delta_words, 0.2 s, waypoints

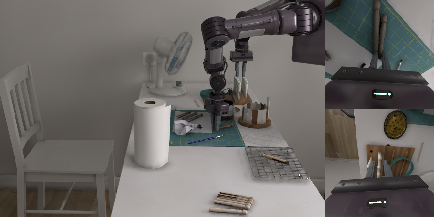R 404 529 2234, 0 100 0, -99 0 -15, 21. L 234 669 1819, 0 100 0, 54 0 -84, 11. Base. Camera 687, 0 31 95, 100 0 0

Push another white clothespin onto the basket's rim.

R right 0 L up 9 close 11 B500500500
